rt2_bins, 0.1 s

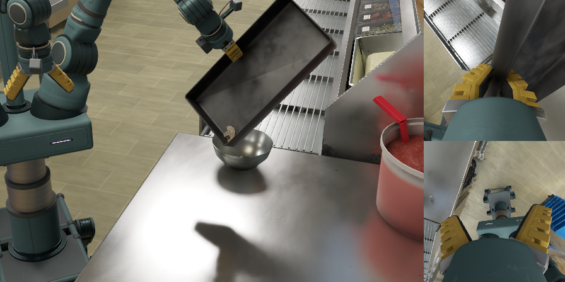R 465 13 341, 0 0 -100, 0 -100 0, 87. L 399 533 352, -18 66 -73, 98 5 -20, 2. Camera 1659 -149 885, -78 39 -49, 43 90 3

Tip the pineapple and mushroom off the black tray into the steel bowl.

0 128 128 128 128 128 128 1 128 128 128 128 128 128 255
